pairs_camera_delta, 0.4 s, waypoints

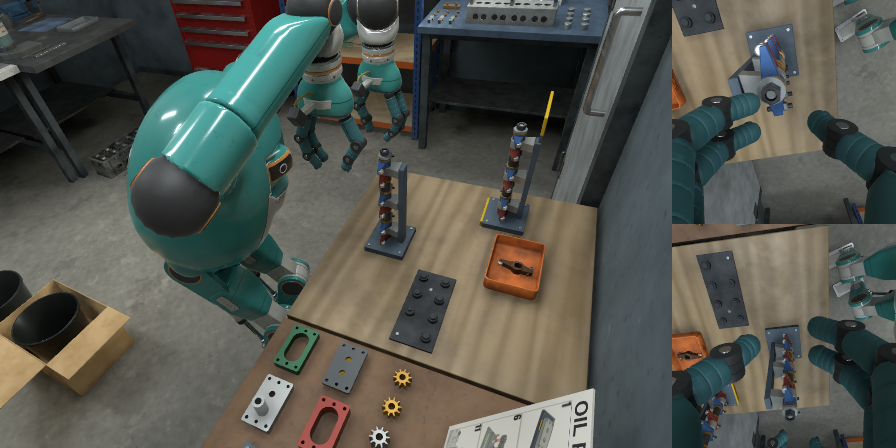R -5 -108 712, 10 73 68, -87 -27 42, 33, tips 0 -26 145, 12 25 147, -12 25 147. L 92 -198 882, 9 74 67, -78 -37 51, 33, tips 0 26 145, 12 -25 146, -12 -24 146. Base. Camera 780, -10 -73 -68

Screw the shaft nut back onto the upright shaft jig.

R: position x=+0 y=+0 z=+0 rotation rx=-0.1 ry=-0.1 rz=+0.0 grip=+1 thumb thumb_x=+0 thumb_y=+0 thumb_z=+0 index index_x=+0 index_y=+0 index_z=+0 middle middle_x=+0 middle_y=+0 middle_z=+0 | L: position x=-46 y=-61 z=+30 rotation rx=-2.0 ry=-17.1 rz=-15.5 grip=+1 index index_x=+0 index_y=+0 index_z=+0 middle middle_x=+0 middle_y=-1 middle_z=+0 | base forward=+0 left=+0 turn_left=+0.0
